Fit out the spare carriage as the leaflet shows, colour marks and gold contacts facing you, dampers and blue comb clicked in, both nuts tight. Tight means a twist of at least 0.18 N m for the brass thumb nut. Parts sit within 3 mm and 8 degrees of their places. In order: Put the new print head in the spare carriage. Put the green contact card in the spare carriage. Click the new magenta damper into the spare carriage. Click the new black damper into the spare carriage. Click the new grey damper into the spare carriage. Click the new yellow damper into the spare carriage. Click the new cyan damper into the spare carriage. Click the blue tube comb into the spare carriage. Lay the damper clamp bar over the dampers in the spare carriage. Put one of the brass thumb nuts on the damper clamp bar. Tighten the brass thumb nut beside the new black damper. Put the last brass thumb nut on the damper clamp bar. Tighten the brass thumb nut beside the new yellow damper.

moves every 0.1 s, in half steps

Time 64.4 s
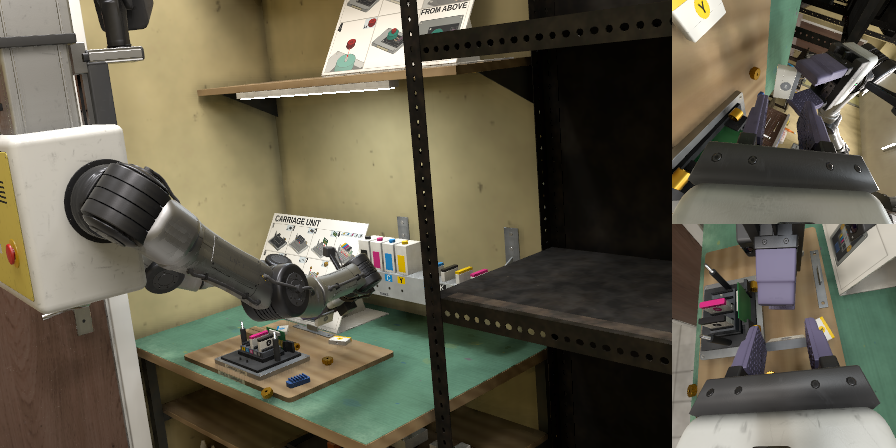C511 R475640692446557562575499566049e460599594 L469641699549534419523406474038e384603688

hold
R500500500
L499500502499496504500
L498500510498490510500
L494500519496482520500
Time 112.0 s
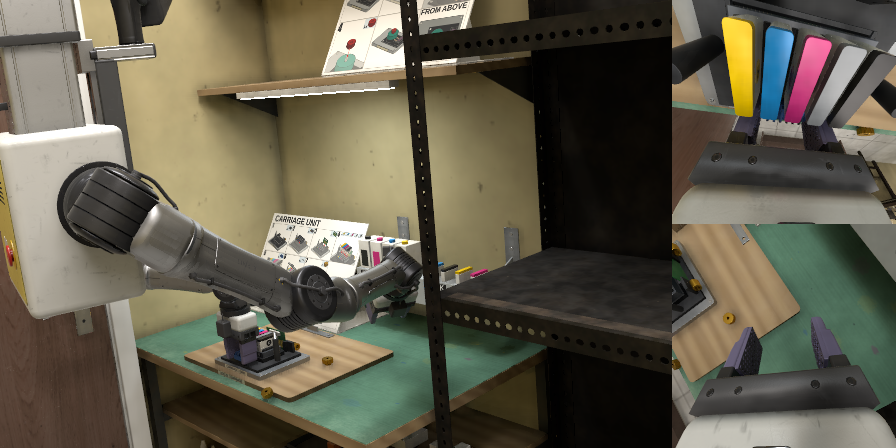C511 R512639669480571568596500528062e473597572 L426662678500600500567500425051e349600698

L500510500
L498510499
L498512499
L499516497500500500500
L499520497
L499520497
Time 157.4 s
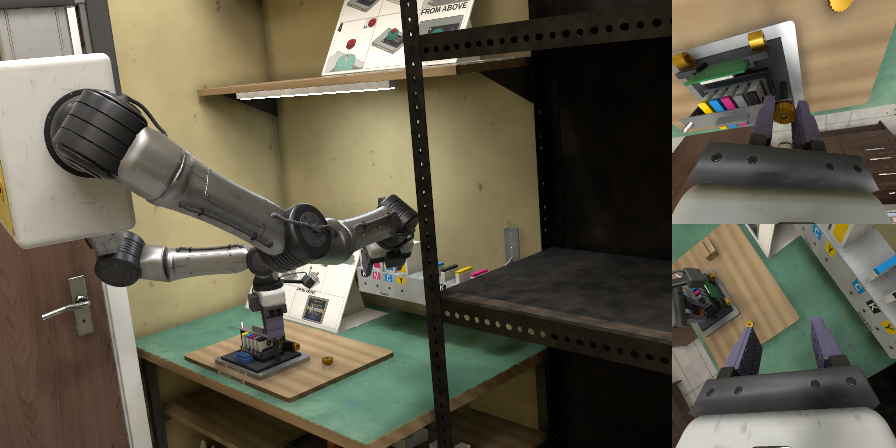C511 R512612668480571568596500528062e473570572 L448647675500600500522500403024e366594676

L501498503502606501500
L501498503502606501500
L499498502502606501500
L499498502502606501500
L499498502500606500500
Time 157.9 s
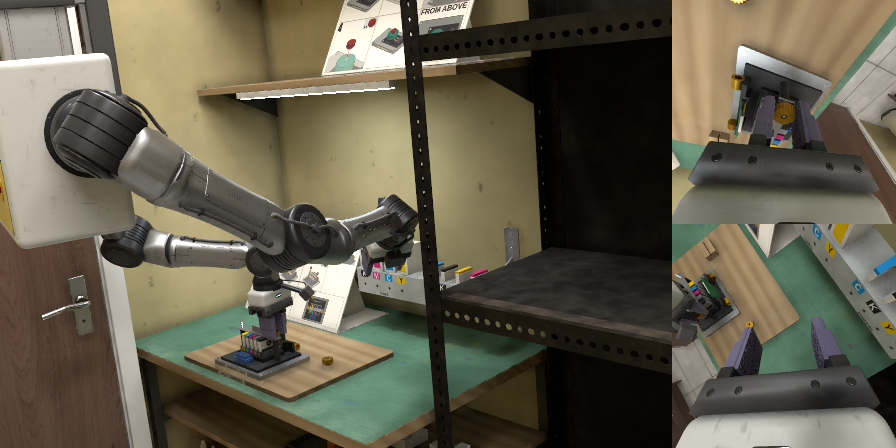C511 R512612668480571568596500528062e473570572 L448648675500600500432500427024e368586686

L499498502500606500500
L499498502500606500500
L499498502502606501500
L499498502502606501500
L499498502500608500500
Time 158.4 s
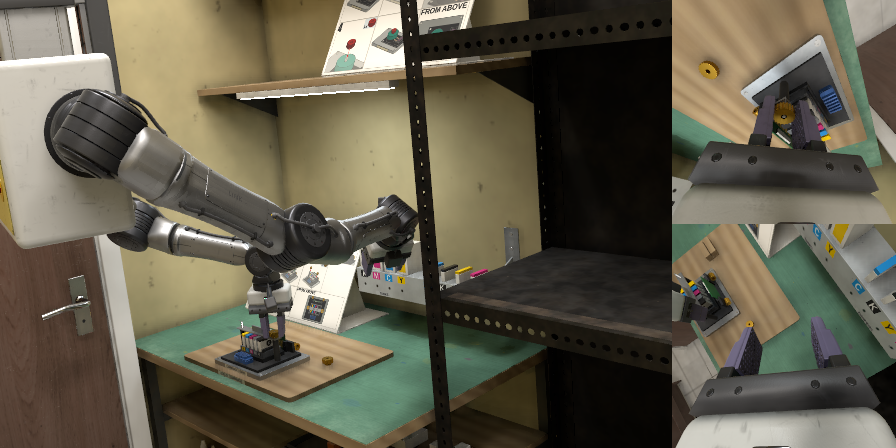C511 R512612668480571567596500528062e473570572 L448648675500600500401500516024e371578693

L499498502500608500500
L499498502500606500500
L499498502500606500500
L499498502500606500510
L499498502500606500500
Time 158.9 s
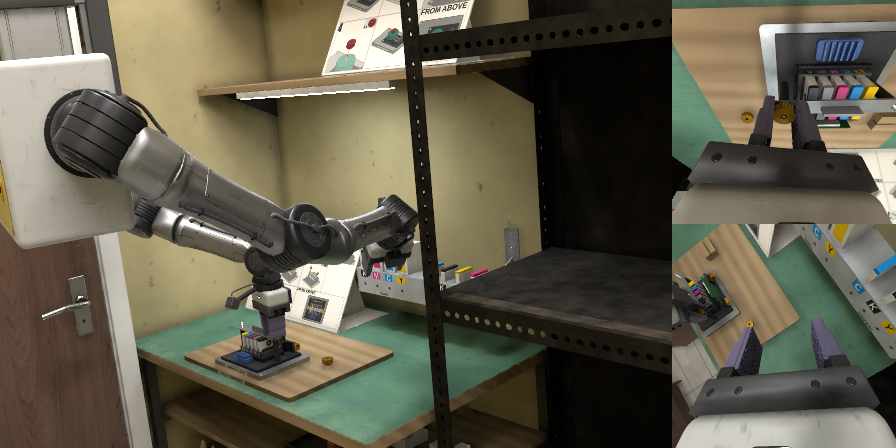C511 R512612668480571567596500528062e473570572 L448648675500600500450500587024e375572698

L499498502500600500500
L499498502500562500500
L500498500500522500500
L501500498
L501500498500492500500
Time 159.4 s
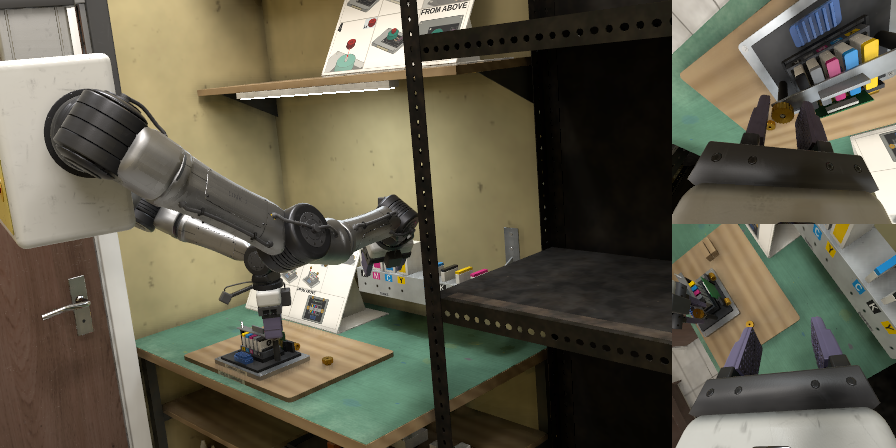C511 R512612669480571568596500528062e473570572 L448647675500600500495500600034e377569700

L500500500500456500500
L500500500500418500500
L500500500500398500500
L500500500500394500500
L500500500500396500500
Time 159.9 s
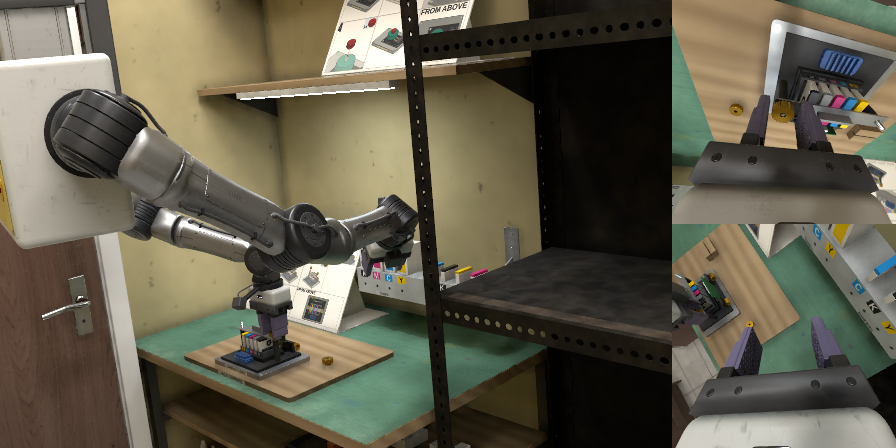C511 R512612668480571568596500528062e473570572 L448647675500600500425500566034e374573697

L500500500500396500500
L501500498500394500500
L501502498500394500500
L500502500500394500500
L500500500502396501500
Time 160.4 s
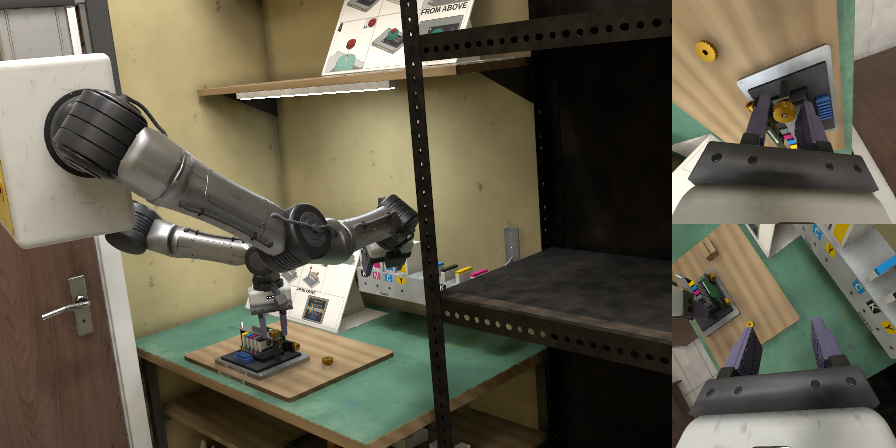C511 R512612668480571567596500528062e473570572 L448647675500600500403500474034e370580692

L500500500502396501500
L500500500500396500500
L500500500500394500500
L500500500500394500500
L501500498501396498500
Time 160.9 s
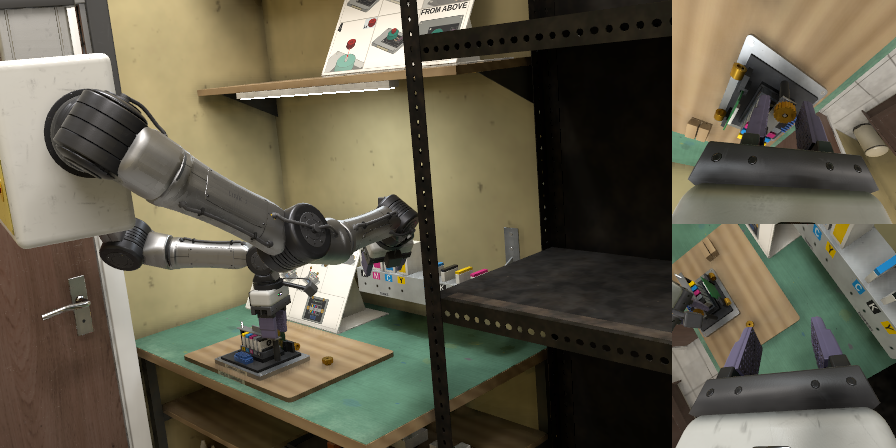C511 R512612668480571567596500528062e473570572 L448647675500600500468500405034e368587685

L500500500500396500500
L500500500500396500500
L500500500500394500500
L500502500500394500500
L500502500500396500500
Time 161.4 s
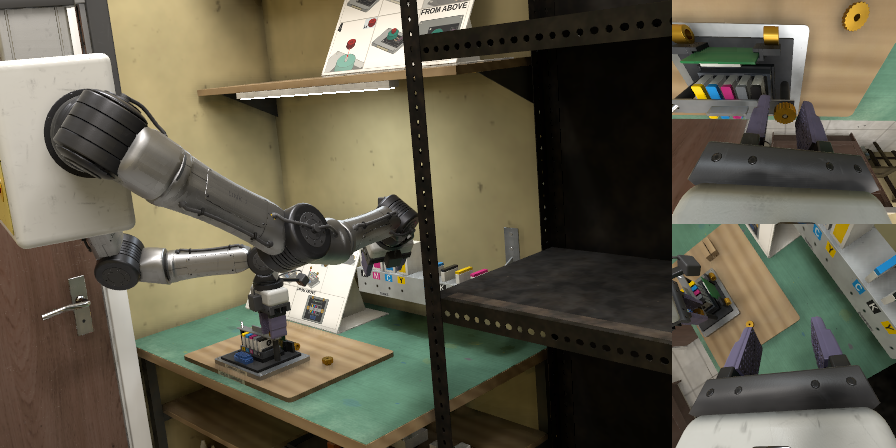C511 R512612668480571567596500528062e473570572 L448647675500600500561500421034e366595674

L501500498500396500500
L501500498502394501500
L500500500502394501500
L500500500500396500500
L500500500500396500500e510520444
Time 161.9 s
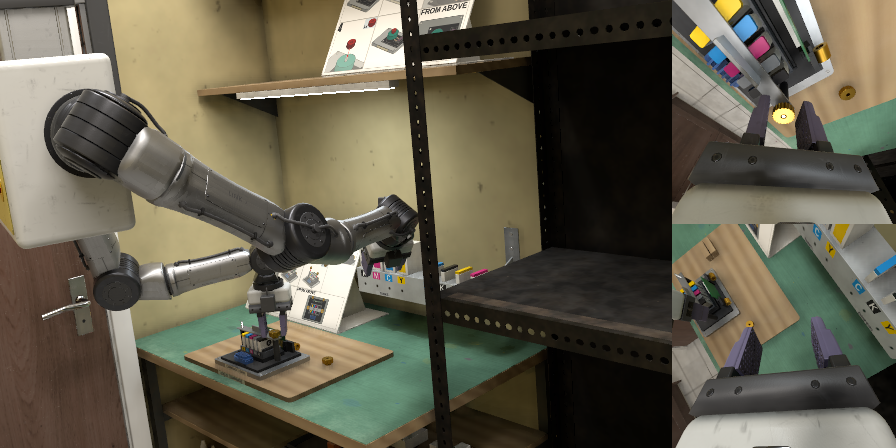C511 R512612669480571567596500528062e473570572 L448647675500600500600500506034e367603659

L500500500500394500500
L500500500502396501500
L501500498502396501500
L501500498500394500500e524512436
L502500501501394498483
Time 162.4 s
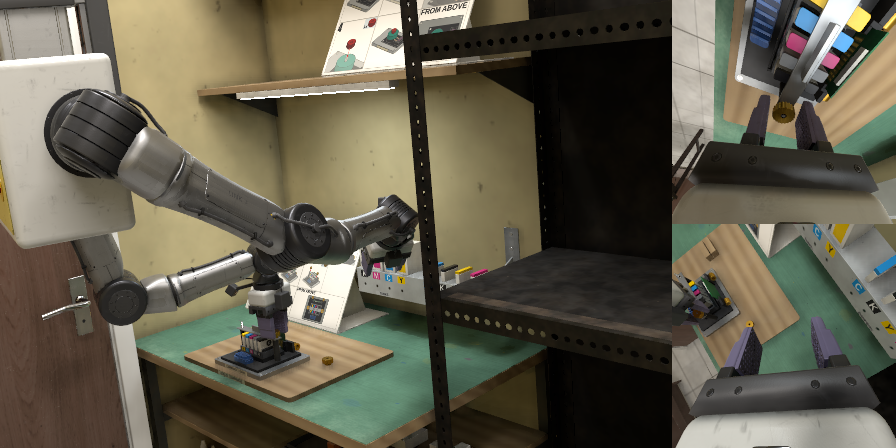C511 R512612668480571567596500528062e473570572 L448647675500600500550500587034e373607642

L499500502502396501500
L501500498502404501500
L501500498500440500500
L502500501500478500500
hold
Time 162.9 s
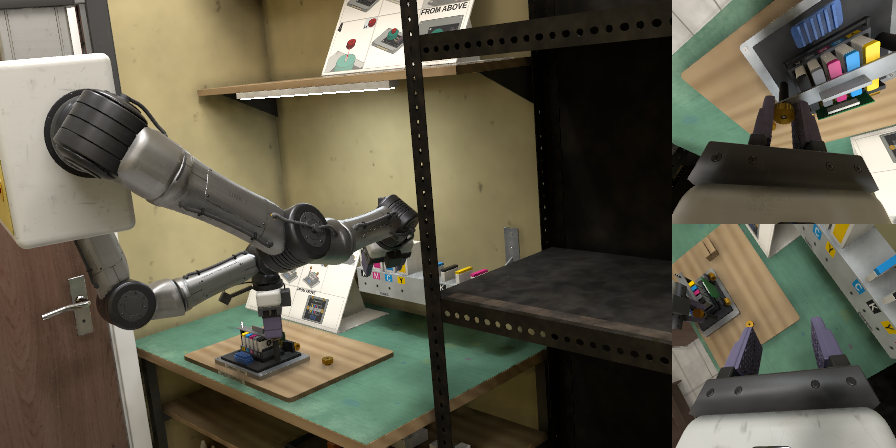C511 R512612668480571567596500528062e473570572 L447647675500600500495500600024e379607630

hold
L502500501500502500490
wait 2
L504498501500544500500e480500533
L504498501501590498500
L504498501501610498500
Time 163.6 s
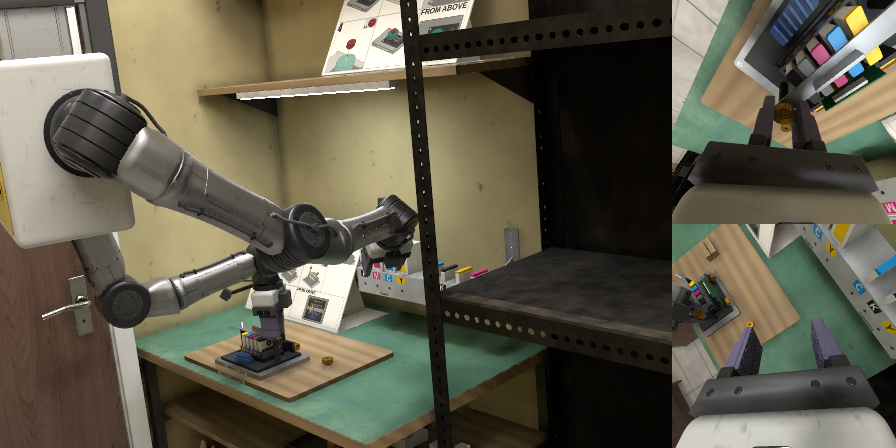C511 R512612669480571568596500528062e473570572 L447647675500600500536500593024e376607636

L502498501500610500500e466494573
L502498501500610500500
L502498501500612500500
L502498501500612500500
L502498501500610500500
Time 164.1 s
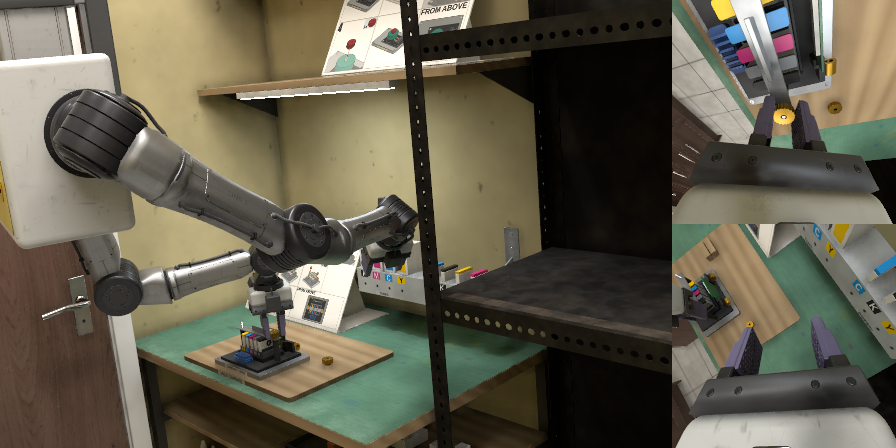C511 R512612669480571568596500528062e473570572 L448647675500600500598500517024e369604654

L500498500500610500500
L500498500500610500500e488470568
L500498500500610500500
L499498502500606500490
L500500500500580500490
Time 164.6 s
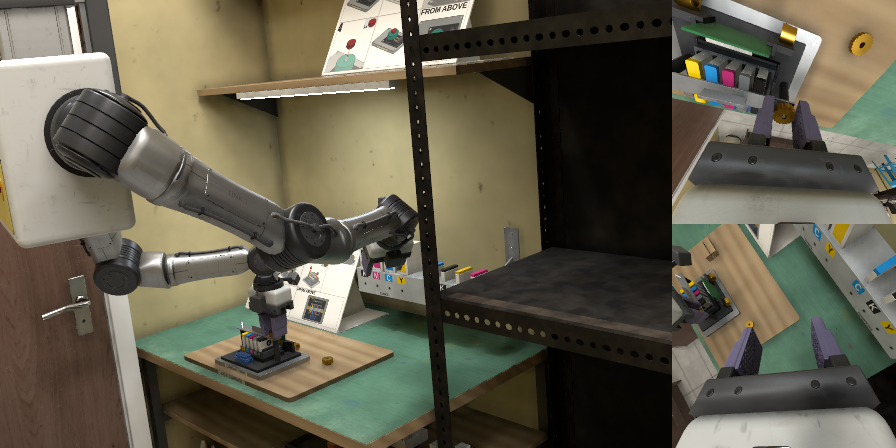C511 R512612669480571568596500528062e473570572 L448647675501600501575500434025e366597670

L498500499499552502490
L498500499499540502500
L499500502500538500500
L499500502500538500500
L499500502500534500500
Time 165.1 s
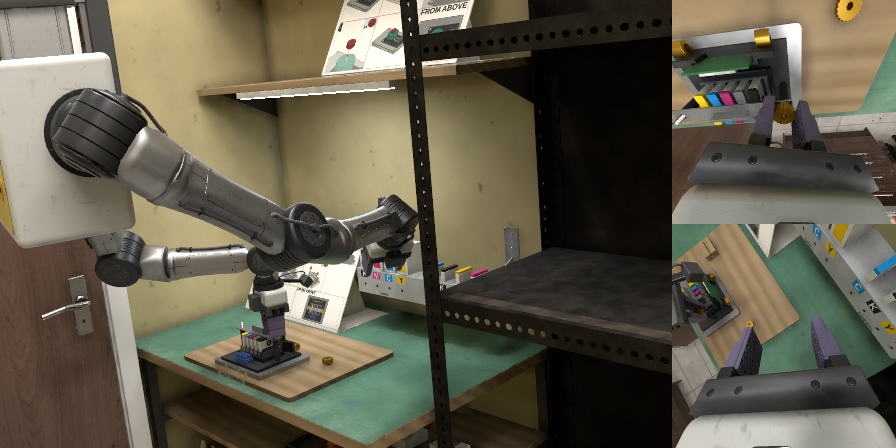C511 R512612668480571568596500528062e473570572 L448647675500600500539500408025e366594676

L499500502500520500500
L499498502500508500500
hold
hold
L499498502502546501500
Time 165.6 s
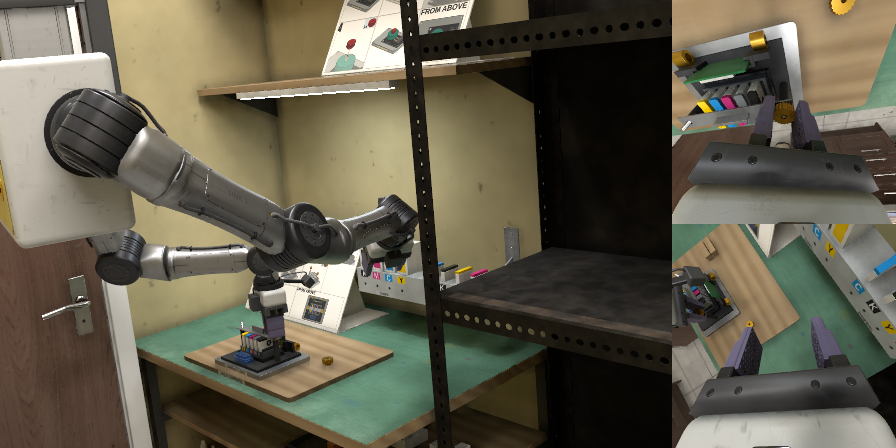C511 R512612668480571567596500528062e473570572 L448647675500600500531500405025e366593677

L499498502502590501500
L499498502500606500500
L499500502500598500500
L499500502500564500500
hold
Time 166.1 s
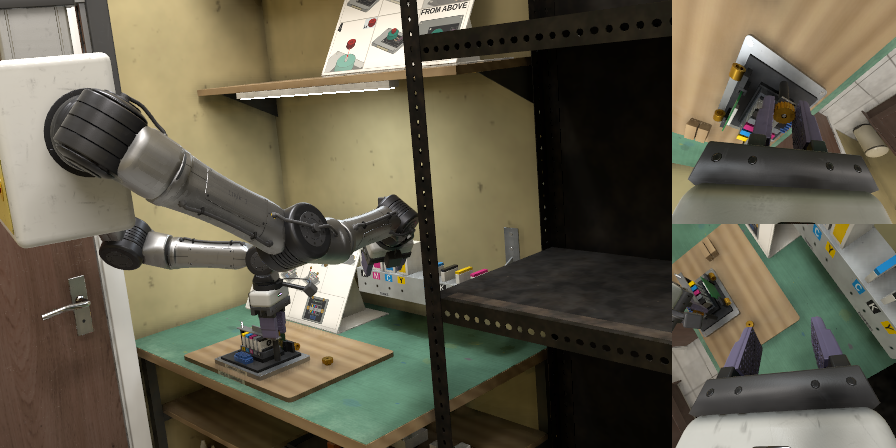C511 R512612668480571568596500528062e473570572 L448647675500600500458500409025e368587685

hold
hold
L499500502502500501510
L499500502502500501509
hold
hold
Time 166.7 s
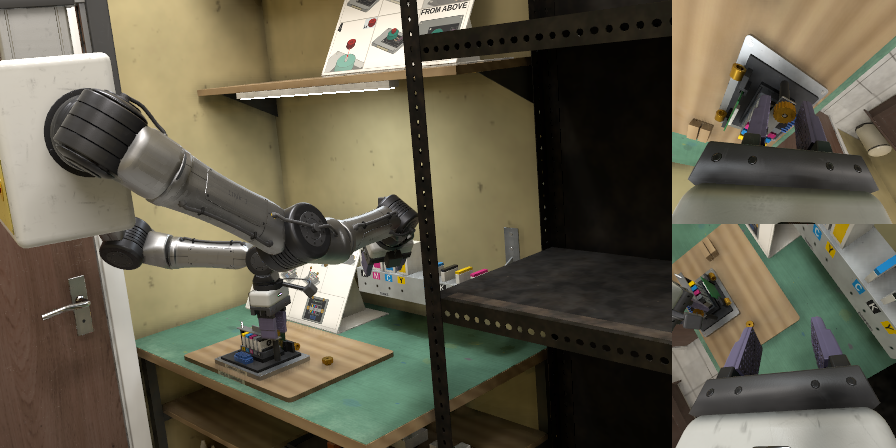C511 R512612668480571568596500528062e473570572 L448647675500600500457500410033e368587685

hold
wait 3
L502490501
L504478500500494500505
L513468499500476500500
L522466498500456500500
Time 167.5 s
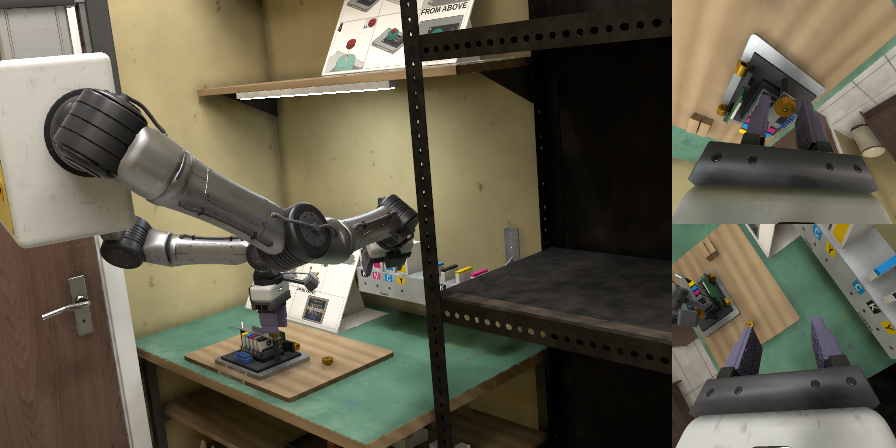C511 R512612669480571568596500528062e473570572 L449643675500600501464500407034e368586685

L536474497500432500500
L546486497500412500500
L551502497500402500500
L549510496501398498500
L547518495501396498500
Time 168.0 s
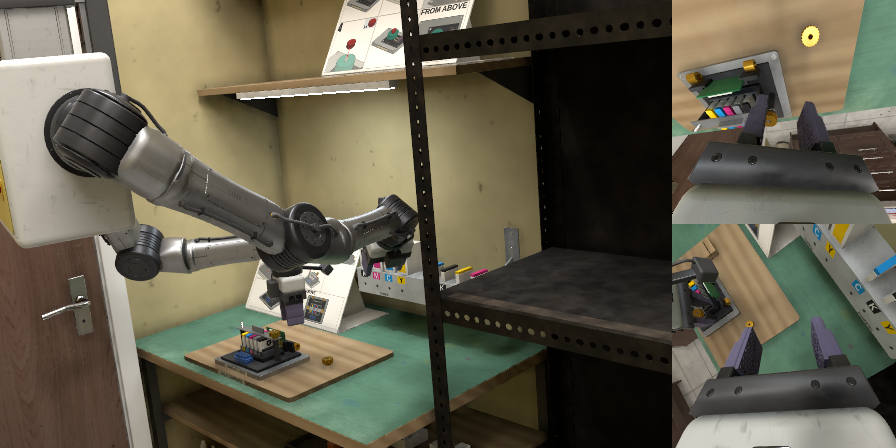C511 R512612669480571568596500528062e473570572 L459640675500600500533500406039e379592675

L545522496500398500500
L544526498500398500500
L542530498501398498500
L539538499501398498500e546508450
L535546499500402500500e545502453
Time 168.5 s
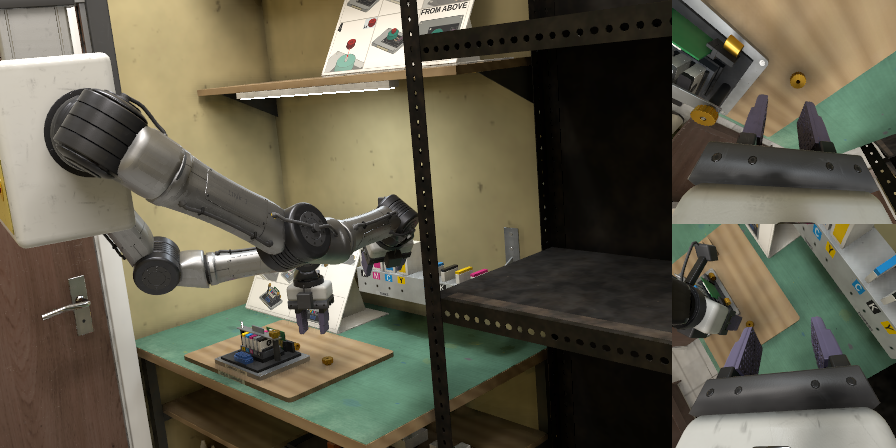C511 R512612668480571567596500528062e473570572 L472649674500600500598500482039e391596660

L528552500502418501500e540498460
L518554499503438499500
L509544499503464499500
L504528501501486498500
L504512501501496498500
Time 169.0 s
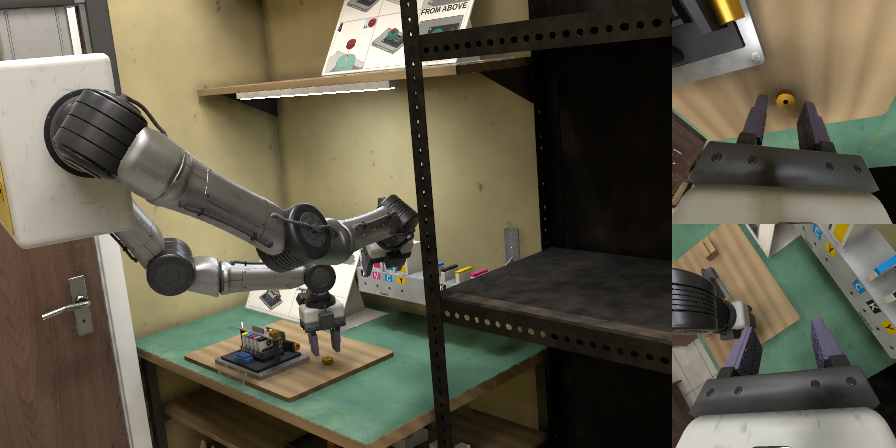C511 R512612668480571567596500528062e473570572 L476660673500600500595500530039e399596652

hold
hold
hold
hold
L499506502
L499512502
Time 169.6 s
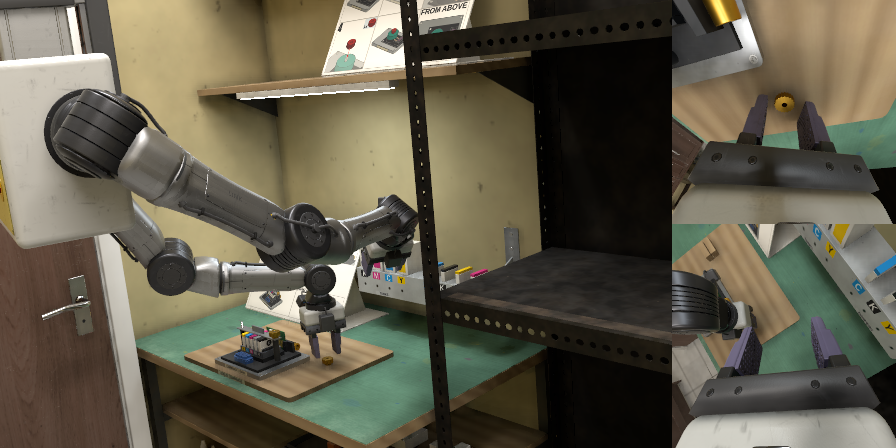C511 R512612669480571568596500528062e473570572 L476662674500600500595500530039e399596652

L502520501
L502524501500500500479
L500522500
L498516499
hold
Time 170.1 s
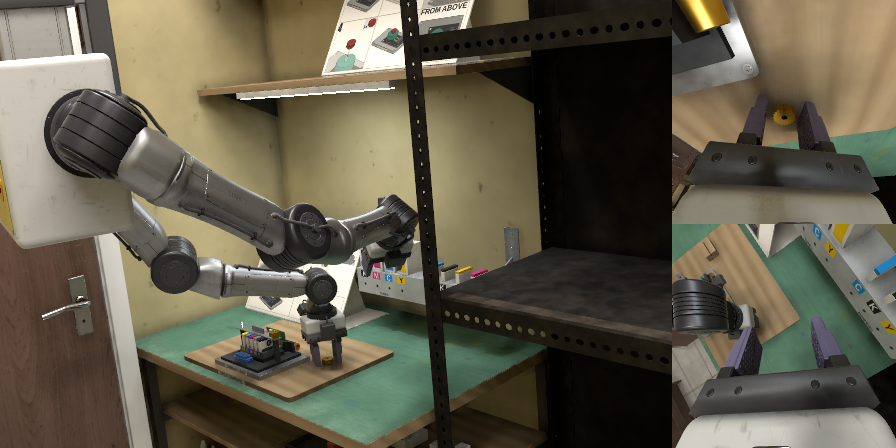C511 R512612668480571568596500528062e473570572 L476667674500600500595500530037e402595652

hold
hold
hold
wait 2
L500490500500498500490
L497476501500494500500
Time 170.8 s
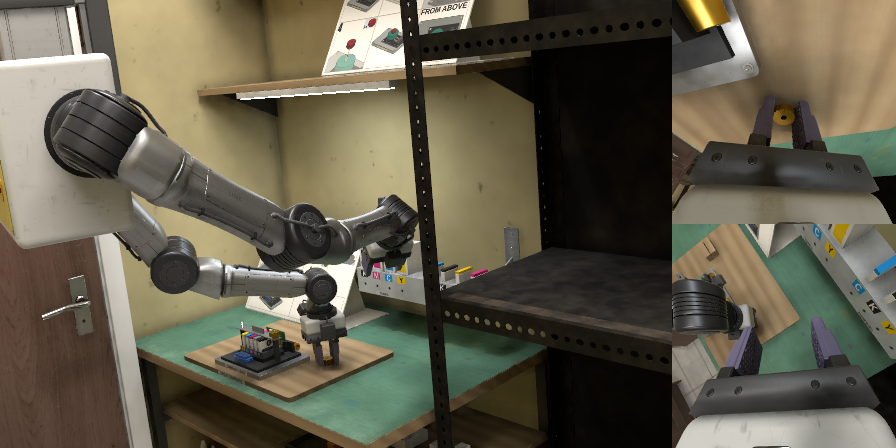C511 R512612668480571568596500528062e473570572 L476666674500600500595500531025e401595652

L488454508500482500500
L475436514499466502500
L459426522499446502500
L446428528500432500500
L432436535500420500500
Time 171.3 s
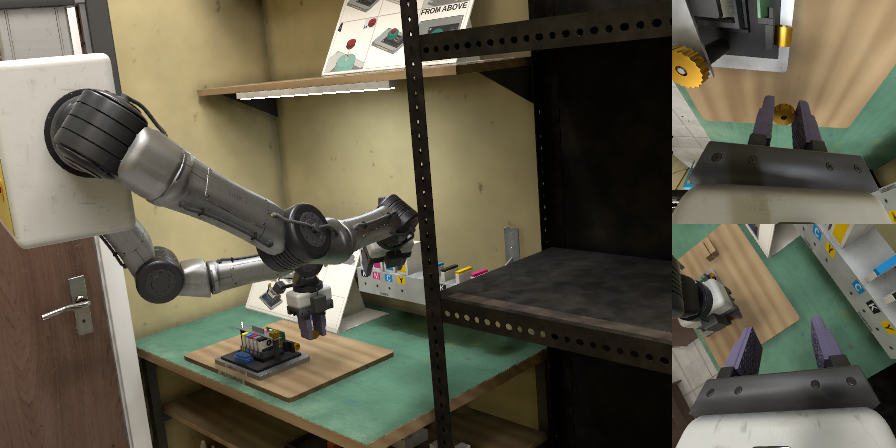C511 R512612669480571568596500528062e473570572 L468649678501600500577499564025e391600651

L422446539499414502500e448520485
L416456544499412502500
L412464546501410503500
L410474546499410502500
L410482546500412500500
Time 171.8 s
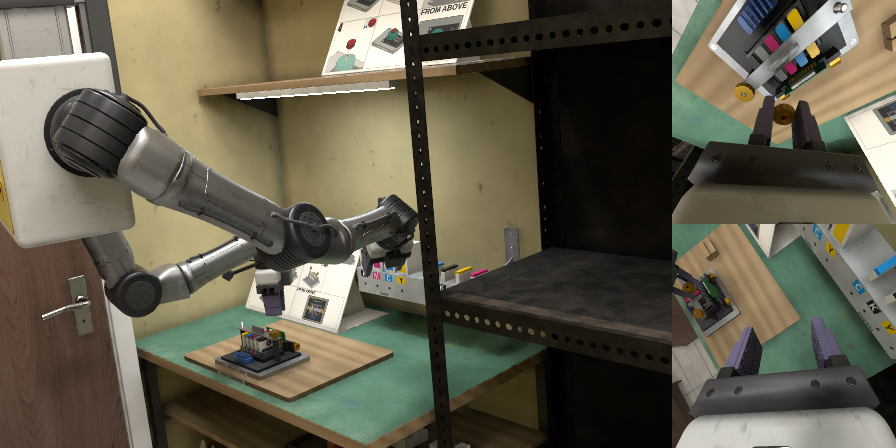C511 R512612668480571567596500528062e473570572 L446638689500600500506500600025e379605644

L412492546502416501500
L416504544501422503500e505508450
L432520535499440502500e524504447
L455530521500460500500e525500458
L476528512502480501500e519498475
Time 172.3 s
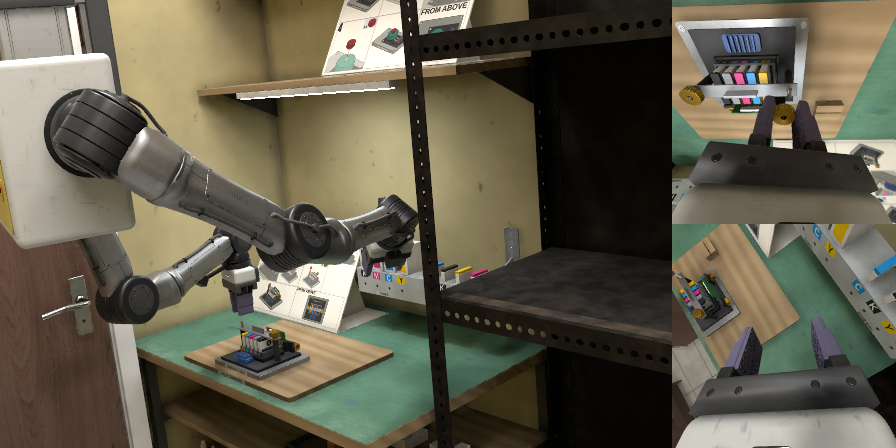C511 R512612668480571567596500528062e473570572 L427639699501600500450501587025e380607633

L491520505501492503500e515498484
Le509498493
L500502500500500500500
hold
hold
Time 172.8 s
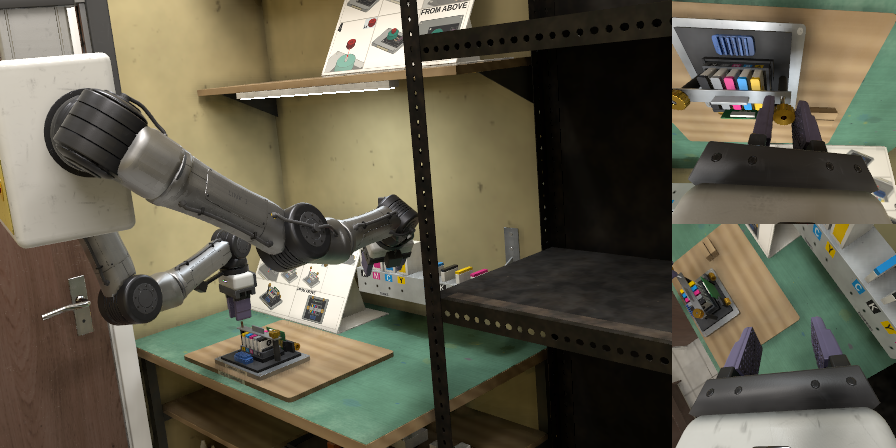C511 R512612668480571567596500528062e473570572 L425643700500600500445500584025e381606631

hold
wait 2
L502502501
L503504499e509498493
L501506498e516498487
L501508498e516496487
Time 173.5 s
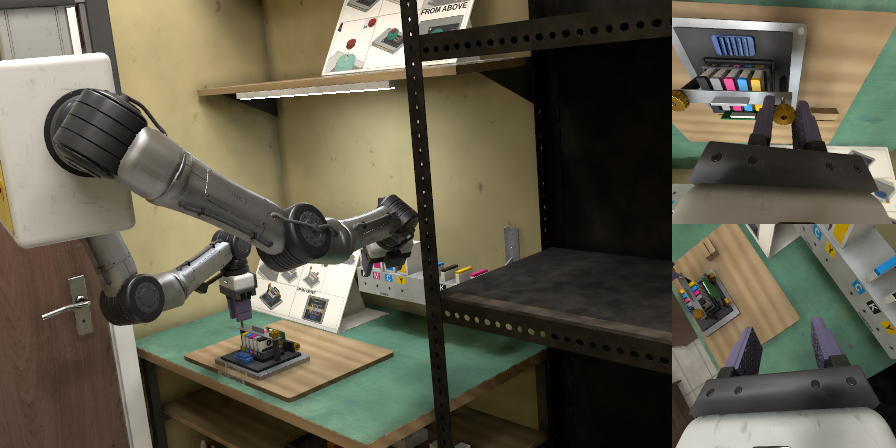C511 R512612669480571568596500528062e473570572 L426643700500600500445500584025e383606630

L500508500e512498492
L500508500
L500510500
L500510500
L500508500
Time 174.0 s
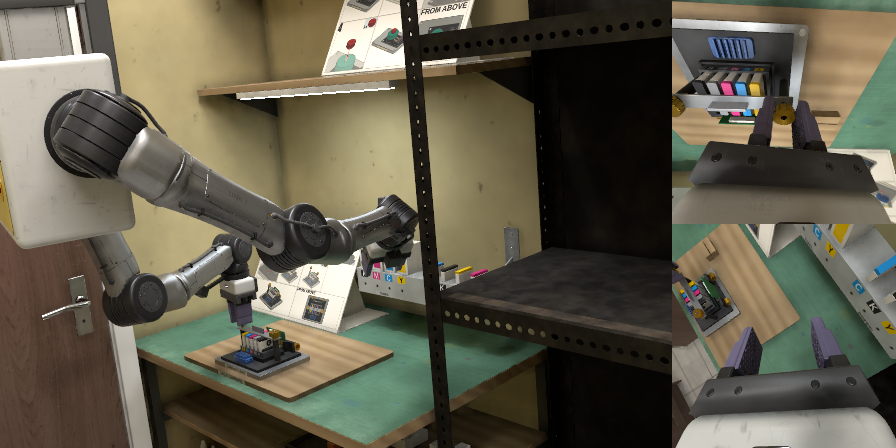C511 R512612668480571567596500528062e473570572 L426646699500600500445500584025e385606629

L500508500
L500506500
hold
hold
L502504501500544500500
L501504503500590500500e446510537
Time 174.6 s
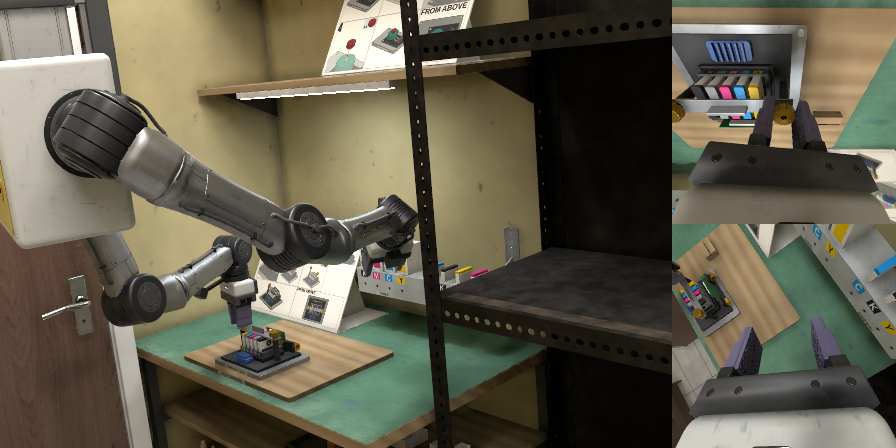C511 R512612668480571567596500528062e473570572 L425647699500600500456500590025e383606630

L502504501501610498500
L502504501500610500500
L502504501500610500500
L502504501500612500500e439496560
L500504500500612500500
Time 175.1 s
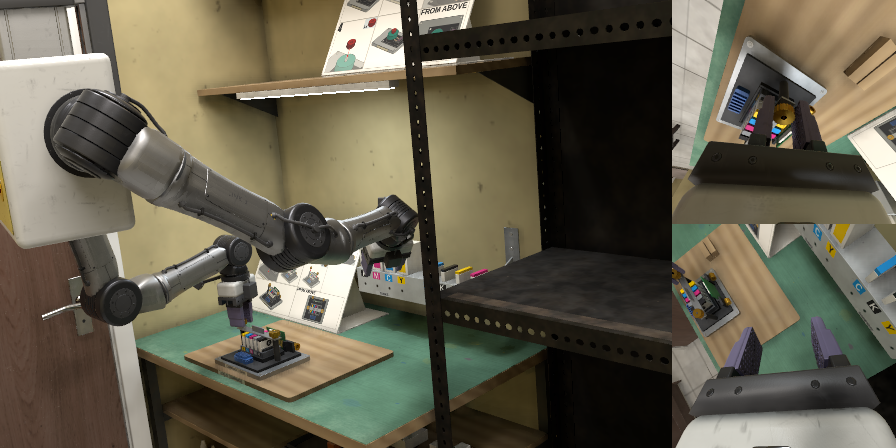C511 R512612668480571567596500528062e473570572 L426647700500600500552500585025e367607643

L500504500500610500500
L500504500500612500500
L500504500500612500500
L500504500500610500500
L500504500500610500500
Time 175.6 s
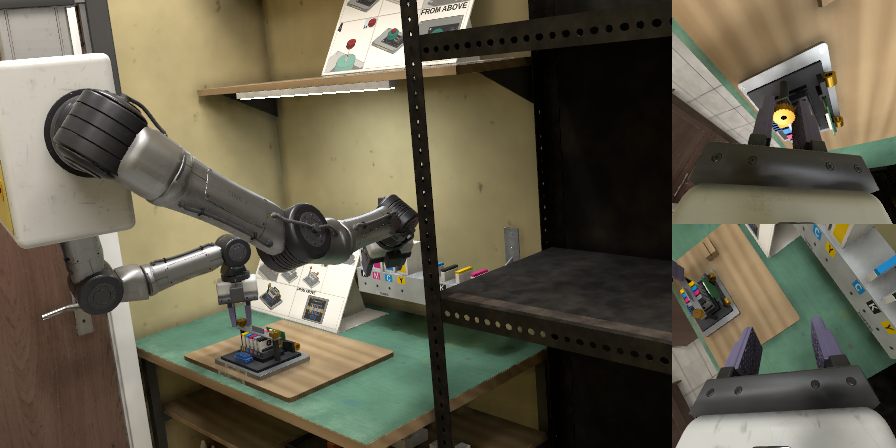C511 R512612669480571568596500528062e473570572 L426647700500600500600500500025e355603659

L500504500500612500500
L500502500500612500500
L498502499500612500500
L498502499500610500500
L498502499500612500500
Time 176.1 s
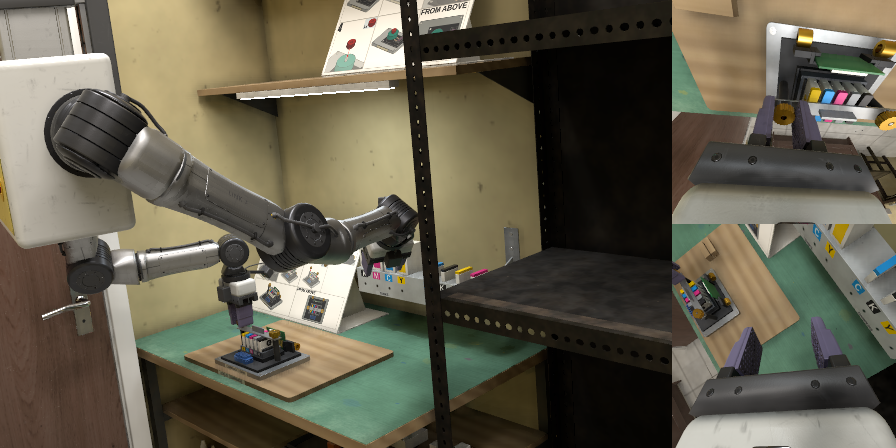C511 R512612669480571568596500528062e473570572 L426647699500600500553500415025e348594674

L498502499500612500500
L498502499500612500500
L497502501500610500500
L497502501500610500500
L497502501502610501500
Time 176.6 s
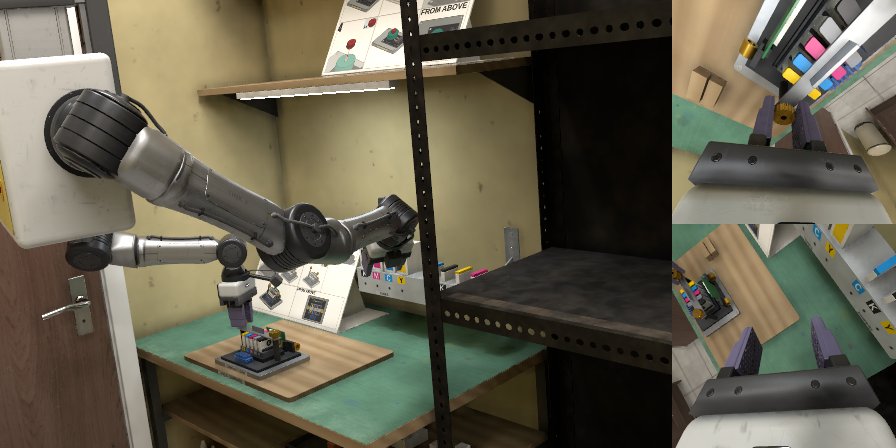C511 R512612668480571568596500528062e473570572 L426647699500600500464500407025e347585687

L497502501502612501500
L497502501500610500500
L499502502500612500500
L499502502502610501500
L499502502503610499500
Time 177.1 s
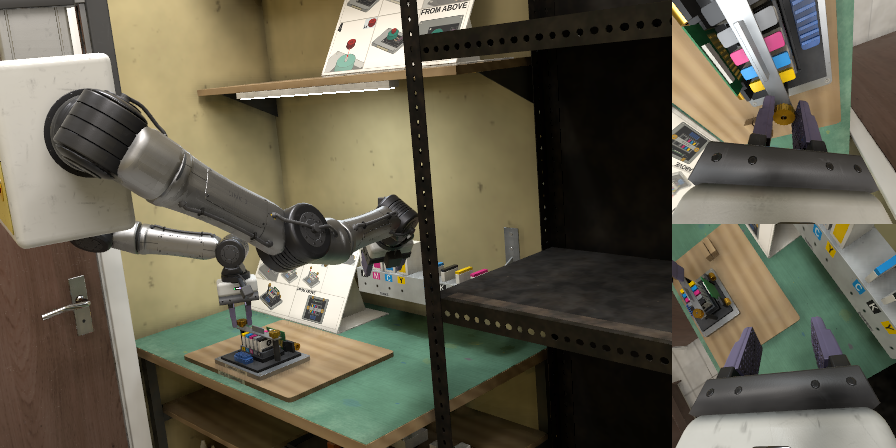C511 R512612668480571568596500528062e473570572 L426647699500600500400500492025e348576695

L499502502500610500500
L499502502500612500500
L499502502500610500510
L499502502500612500509
L499502502500604500500
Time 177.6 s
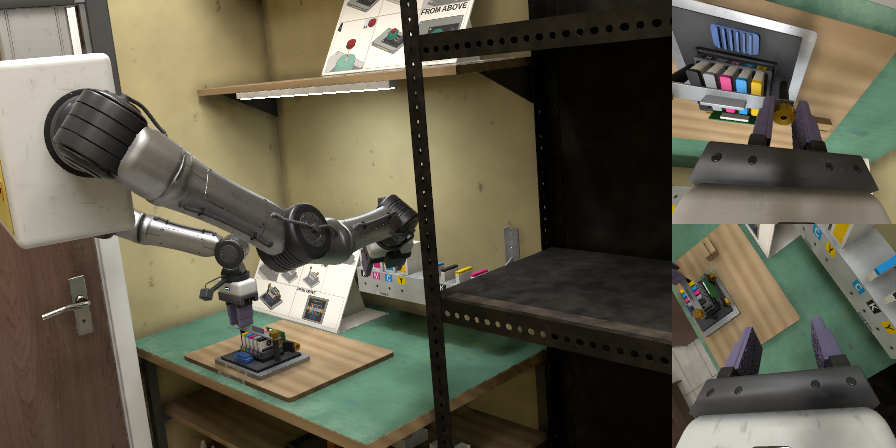C511 R512612668480571568596500528062e473570572 L426647699500600500433500574025e350570701

L499502502500566500500
hold
L500500500500504500500
L500500500500494500500
L500500500500456500500
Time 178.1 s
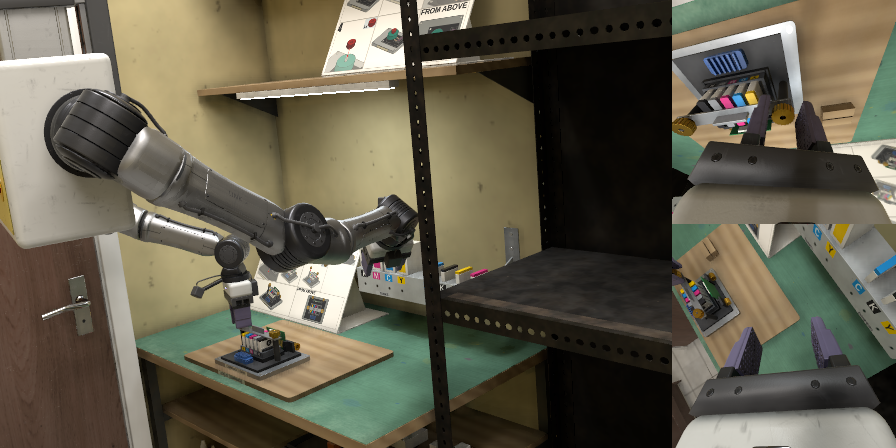C511 R512612669480571568596500528062e473570572 L426647700500600500466500594034e351568702

L501500498500416500500
L501500498500398500500e489524480
L500500500500394500500
L500502500500394500500
L500500500502396501500
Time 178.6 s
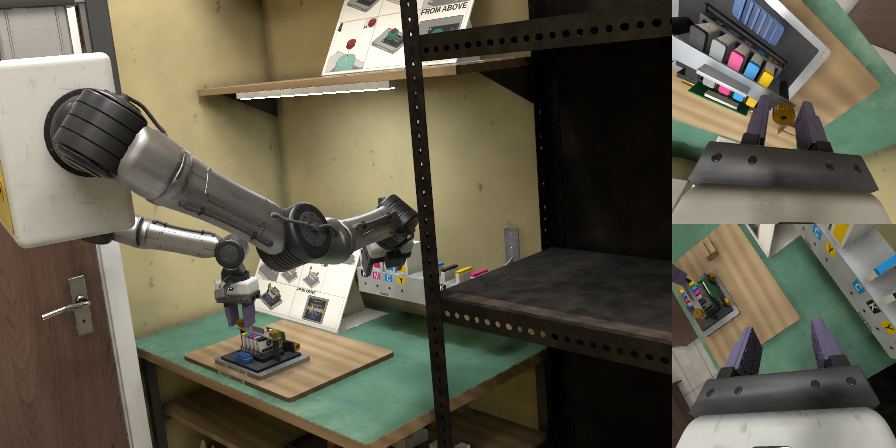C511 R512612668480571568596500528062e473570572 L426647699500600500405500532034e349574697

L500500500502396501500
L500500500500396500500
L500500500500394500500
L500500500500394500500
L500502500500394500500e494532467
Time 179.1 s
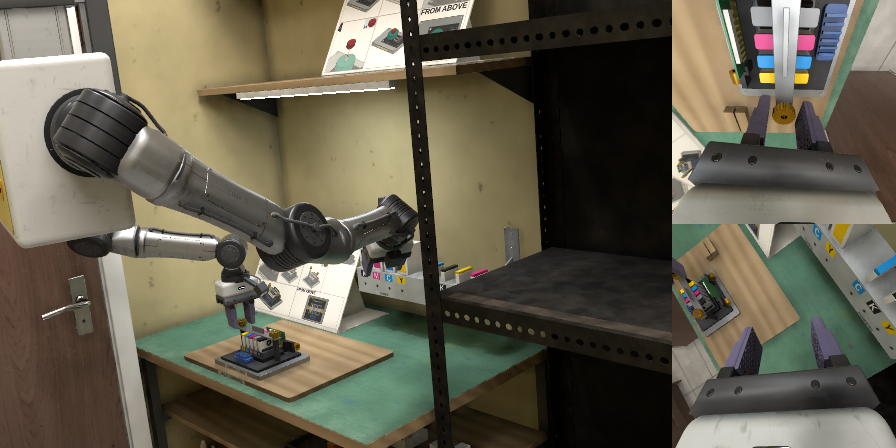C511 R512612669480571568596500528062e473570572 L426647699500600500421500439034e347580692

L500502500500396500500
L500500500500394500500
L500500500500396500500
L500500500500396500500
L501500498500394500500
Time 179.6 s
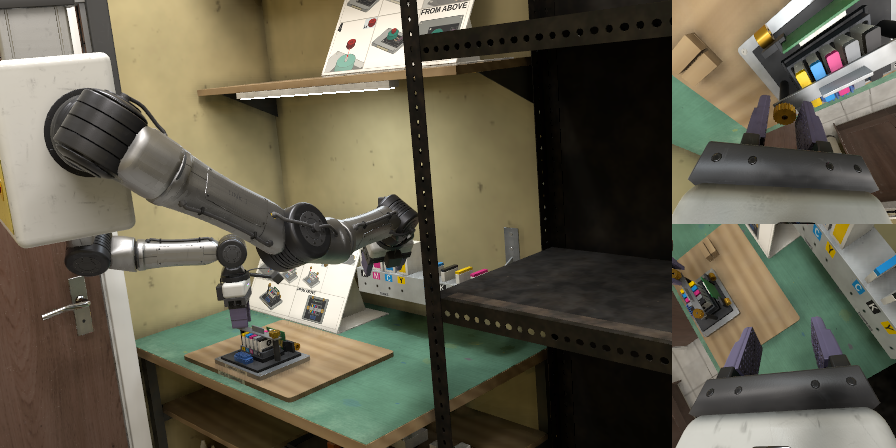C511 R512612669480571568596500528062e473570572 L426647700501600500507500400034e346589682

L501500498500394500500
L500500500499394502500
L500502500499396502500e518538445
L502502501502396501500
L501502498502394501500
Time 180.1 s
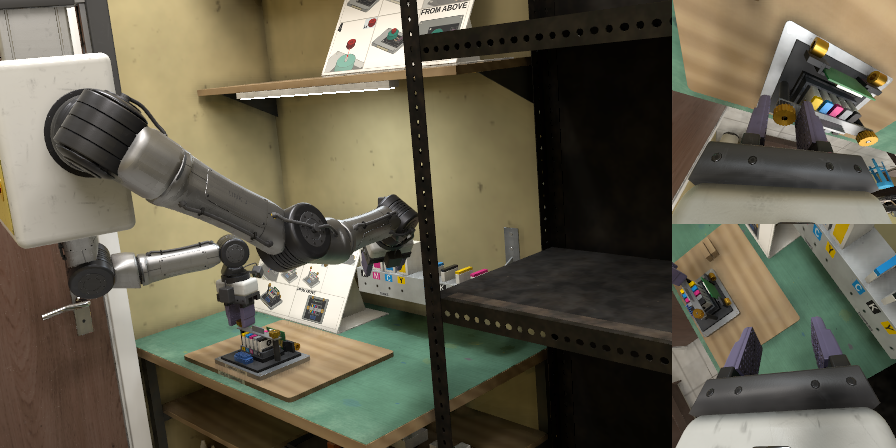C511 R512612669480571567596500528062e473570572 L426647700500600500587500450034e350598668

L500500500500396500500
L500498500500396500500
L500500500500396500500
L500500500500394500500
L502500501502394501500
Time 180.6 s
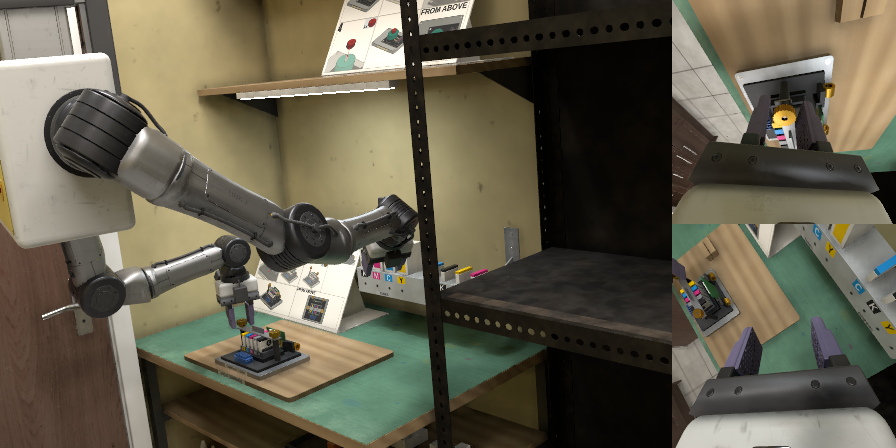C511 R512612668480571567596500528062e473570572 L425647700501600499590500544034e359605652

L502500501501394503500
L501500498500396500500e547510448
L501500498500396500500
L500500500502396501484
L502500501502394501500
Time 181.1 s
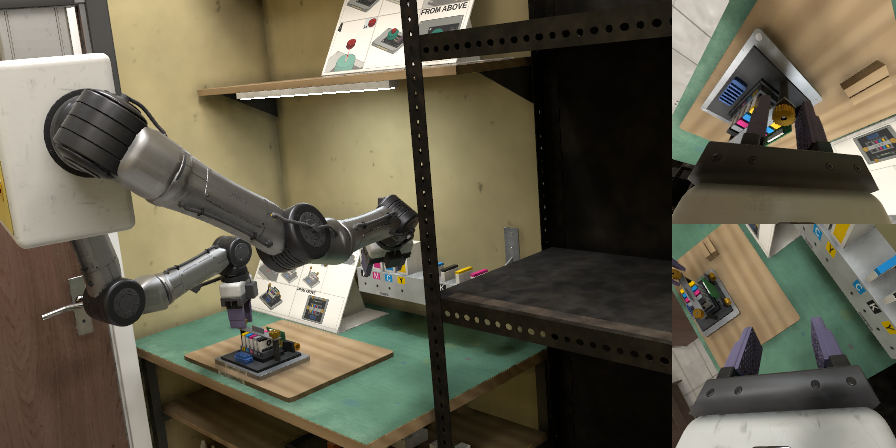C511 R512612669480571567596500528062e473570572 L425647699500600500522500597034e372608638

L502500501500402500500e552494461
L500500500500440500500
hold
hold
L500498500500500500500
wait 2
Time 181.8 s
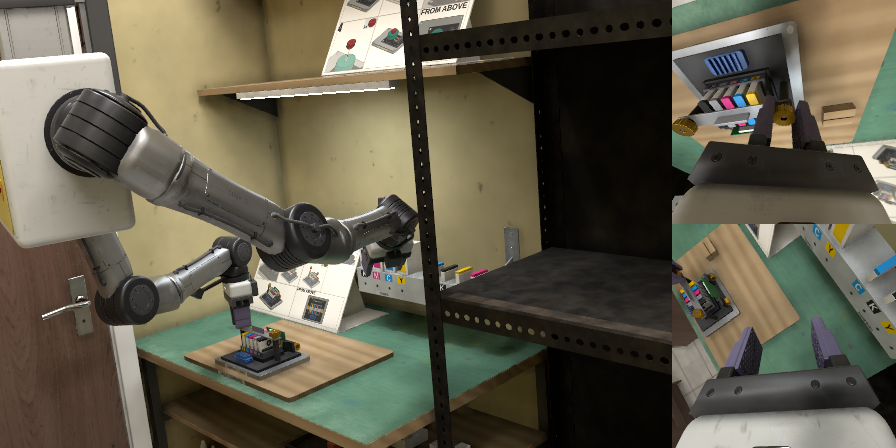C511 R512612669480571568596500528062e473570572 L426647699501600500466500594024e380607632

L500498500500544500490
L500498500500586500500
L500498500500604500500e441504550
L500498500500606500500
L500498500500608500500
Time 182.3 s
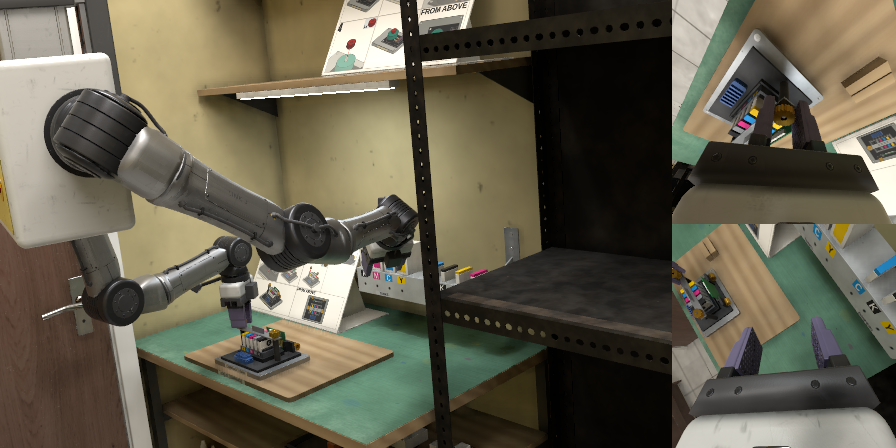C511 R512612669480571568596500528062e473570572 L426648699500600500535500594024e369607641

L500498500502606501500
L500498500500606500500
L500498500500604500500e453482563
L500498500500606500500
L500498500500606500500
